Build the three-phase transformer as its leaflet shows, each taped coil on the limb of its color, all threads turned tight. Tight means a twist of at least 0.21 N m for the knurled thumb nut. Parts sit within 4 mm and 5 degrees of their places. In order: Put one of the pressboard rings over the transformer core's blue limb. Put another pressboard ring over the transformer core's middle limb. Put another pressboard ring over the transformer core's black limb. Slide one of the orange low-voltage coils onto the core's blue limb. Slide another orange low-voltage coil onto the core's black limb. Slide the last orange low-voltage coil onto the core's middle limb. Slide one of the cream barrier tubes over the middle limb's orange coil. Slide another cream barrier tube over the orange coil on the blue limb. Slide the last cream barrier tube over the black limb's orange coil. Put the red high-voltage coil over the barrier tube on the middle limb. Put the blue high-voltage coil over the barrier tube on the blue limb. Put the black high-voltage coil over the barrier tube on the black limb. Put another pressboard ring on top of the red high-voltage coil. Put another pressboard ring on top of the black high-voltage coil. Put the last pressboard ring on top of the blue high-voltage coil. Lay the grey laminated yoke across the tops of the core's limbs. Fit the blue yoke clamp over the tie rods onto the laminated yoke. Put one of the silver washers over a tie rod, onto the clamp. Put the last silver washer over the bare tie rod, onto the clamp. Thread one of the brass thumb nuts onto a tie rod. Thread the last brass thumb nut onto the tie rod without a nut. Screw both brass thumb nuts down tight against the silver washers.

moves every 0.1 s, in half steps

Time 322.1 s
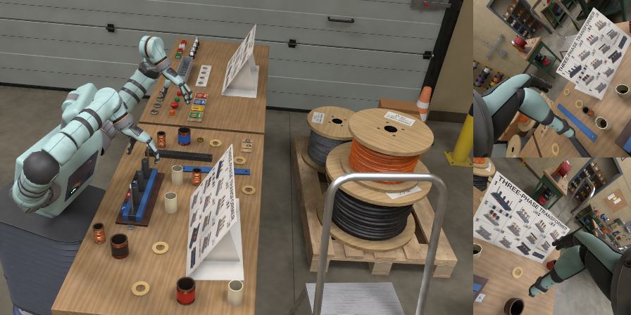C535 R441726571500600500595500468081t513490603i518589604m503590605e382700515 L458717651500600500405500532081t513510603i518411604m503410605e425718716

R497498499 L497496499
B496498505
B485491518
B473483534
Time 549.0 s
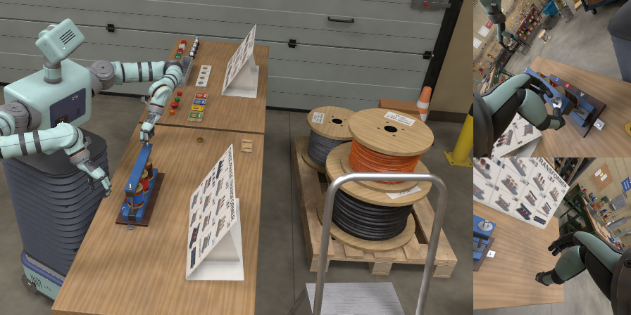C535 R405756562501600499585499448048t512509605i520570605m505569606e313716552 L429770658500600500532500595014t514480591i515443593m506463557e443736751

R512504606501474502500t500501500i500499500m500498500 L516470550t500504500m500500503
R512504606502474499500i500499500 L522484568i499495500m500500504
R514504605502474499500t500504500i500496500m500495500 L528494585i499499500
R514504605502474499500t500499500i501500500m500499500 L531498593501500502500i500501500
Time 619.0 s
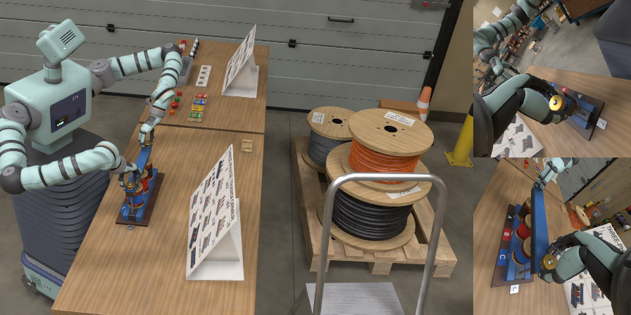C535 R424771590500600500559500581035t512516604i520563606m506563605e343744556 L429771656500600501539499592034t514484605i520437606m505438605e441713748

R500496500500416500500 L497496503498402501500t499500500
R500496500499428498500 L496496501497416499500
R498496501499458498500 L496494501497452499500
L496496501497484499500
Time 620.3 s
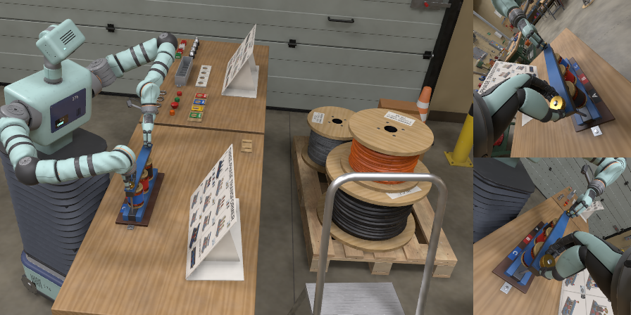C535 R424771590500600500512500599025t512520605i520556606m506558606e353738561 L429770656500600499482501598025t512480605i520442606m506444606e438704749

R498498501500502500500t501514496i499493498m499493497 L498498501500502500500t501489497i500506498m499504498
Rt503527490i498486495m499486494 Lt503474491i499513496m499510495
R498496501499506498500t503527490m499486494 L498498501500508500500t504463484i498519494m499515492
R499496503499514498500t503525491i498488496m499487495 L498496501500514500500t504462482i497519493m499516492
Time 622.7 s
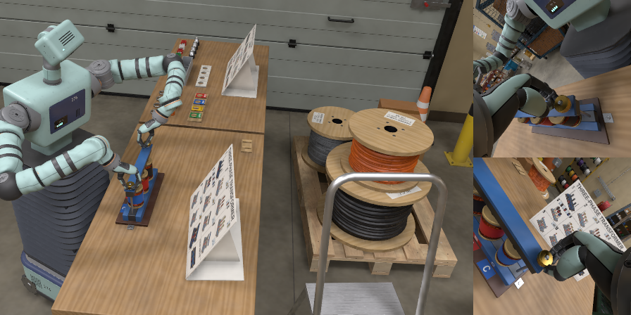C535 R424771587501600500598499520012t508527603i515557605m504547602e337748555 L428770653499600499587502549000t507455598i518449606m506451605e445721737

Rt500498500i500501500m500502500 Lt504529506i502488500m500485501
Rt502499500i500501500m500502500 L500498519501498497500t505534507i502488500m500488501
R499496520501496502500t502498500i500502500m500503500 Lt507536507i501493500
R500496519501492502500t503491501i501507500m501510501 L504506518500496500500t511535505i500498500
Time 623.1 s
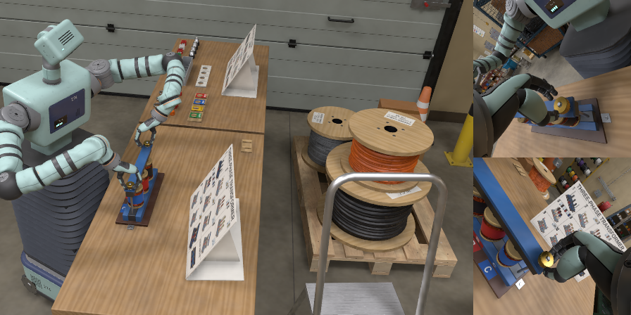C535 R424771589500600501598499521022t506522603i515561605m503553603e338748555 L428770655500600500587500550034t507483603i520437605m505437606e445720737

R500496517498486501500t506490501i503507500m502513502 L505506513500490500500t515527502
R496496508498470501500t508493501i503503500m502511502 L499498504500476500500t506502501m500500499
R495498498501446502500t508497501i503499500m502506502 L497496497500454500500t499490501
R495500493501430502500t503500501i502496500m501501501 L499498496500438500500t496487501
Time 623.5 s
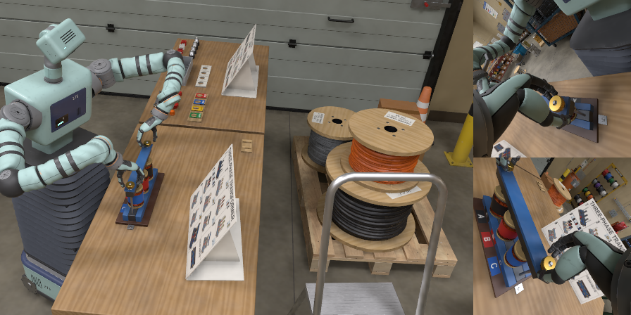C535 R424771591499600500587501550039t514513604i518565605m506564605e338748555 L429770656500600500571500571041t515491605i520437605m505437605e444720742

R497498497500424500500t499502500i502497500 L498498501500434500500t497491500e486470537
R498496501500424500500t498503500m500498500 L499496503500434500500
R499496503500424500500m500499500 L499496504500434500500
R499498503500438500500 L498496505498448501500
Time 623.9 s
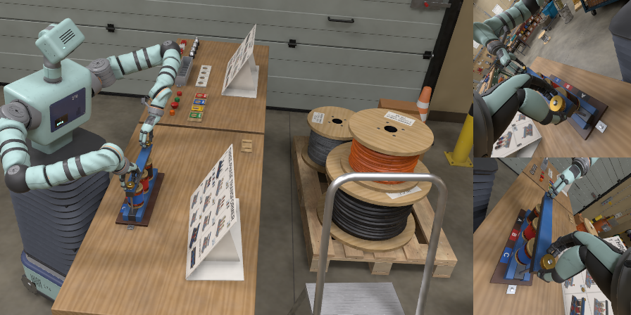C535 R424771590500600500551500586035t513515604i520563605m506563605e345744557 L429771656500600501533500594035t513484605i520437605m505437605e441712749

R499496503499468498500 L496496501498476501500
R498496501 L498496501500494500500
R497498499500500500500
hold
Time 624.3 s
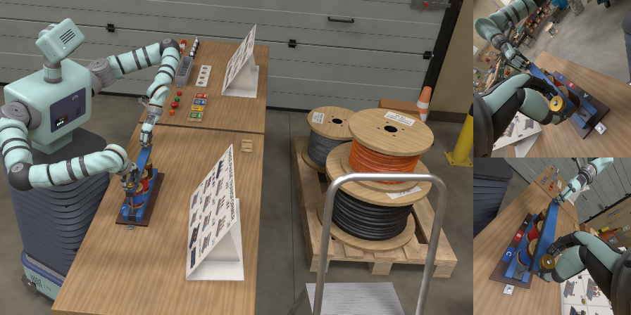C535 R424771590500600500538500593034t513516604i520563605m506563605e347743558 L429770656499600500522500597035t513484605i520437605m505437605e440711750

hold
L498498501
hold
R500496500
L498498501
R498498501
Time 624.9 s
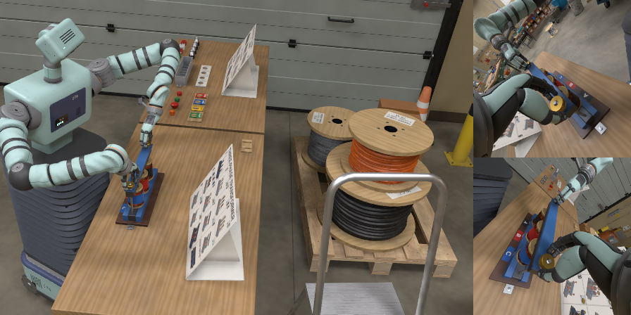C535 R424771590500600500538500592034t513516604i520563605m506563605e348742558 L429770656499600500522500597035t513484605i520437605m505437605e440711750

L498498501
hold
Rt500502500i500498500m500498500 Lt500498500i500503500m500502501
Rt500507500i500492500m500492500 Lt500492500i500508500m500507501
Ri500494500m500494500 Lt500493500i500507500
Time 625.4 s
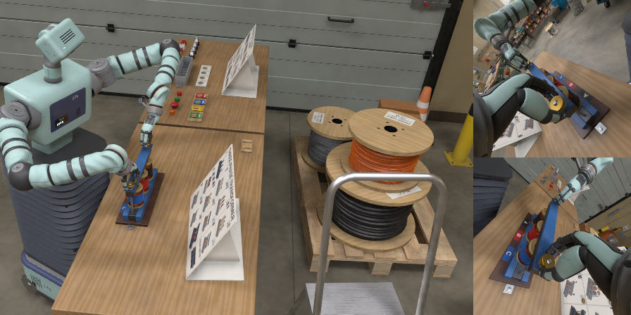C535 R424771590500600500538500592027t513519605i520558606m506558605e348742558 L429771656499600500522500597027t513481605i520442606m505441606e440711750

R498496501500502500500t500509498i499495499m500496499 L498498501500502500500t501490498i499505499m500504498
Rt502521493i499492497m499492496 Lt502478493i498509497m500508496
R498496501500502500500t503533486i498485495m499485493 L496498501499502498500t504466485i498515494m499513493
R499496503500504500500t504534485i498484495m499485493 L497496499499502498500t504465484i498517494m499513494
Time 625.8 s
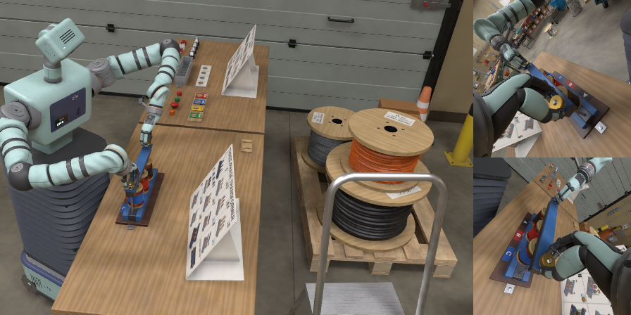C535 R424771589500600500540500592022t513522604i520556605m505556604e347743558 L429771656500600500524500597021t513478604i520443605m505445604e440711750

R499496503500508500500t504535484i498482494m499484493 L497496499500508500500t504465483i498519493m499515494
R499494503500516500500 L497496499500514500500i497519494m500514495
R499496503499538498500 L497496497500532500500t503465483
R499496503499562498500 L497496497500552500500
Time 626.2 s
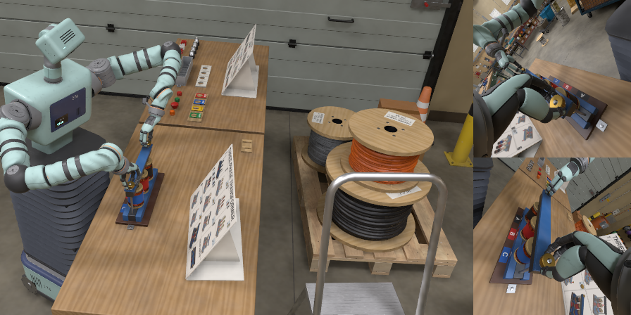C535 R424771590500600500554500584020t511522604i522555605m504555604e344744557 L429771656500600500537500593021t515478604i520443605m504446604e441713748

R499496503500570500500 L495496498498560501500
R501496502502572499500e476518494 L496496499498562501500
R501496502501574497500t513535483i495486494 L494496500500564500500t496465483i499520493m501511495
R497494503499570498500 L490496501500560500500
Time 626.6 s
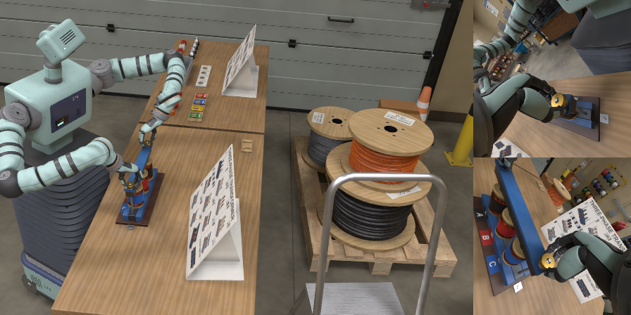C535 R425771589500600500593500538016t504525603i522555605m504552603e338747555 L430771655500600500578500563018t516477604i520442606m505450603e444720742

R496494506499544498500t516534484i495484493m501489495 L489496504500540500500i498522492m500507496
R495492510500516500500i496481493m501492497 Lt506468484i497520493m499507496
Lt511479490i497519493m499506497
Rt515528486i498478492 Lt508488496i499514495m500509497
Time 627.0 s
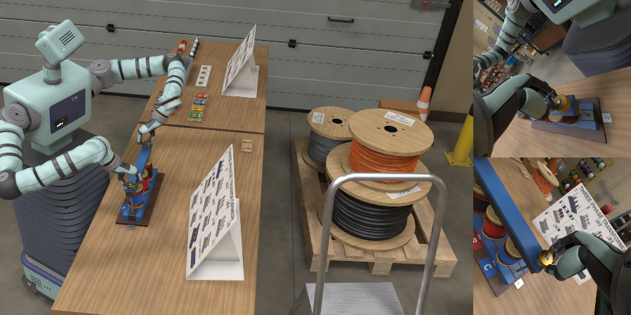C535 R425771587500600500597500525010t507530602i518557605m505547602e337747555 L429771653500600500584500553000t507458597i519449604m504452602e445721738

Ri499477491m500496498 L500496511t508491497i499513496m500508498
Lt508490496i499514496m500509497
Rt509527487i497482494m500494497 Lt507489495i498514495m500511496
R497492520500498500500 Lt507488494i498515494
L499498515m500511495
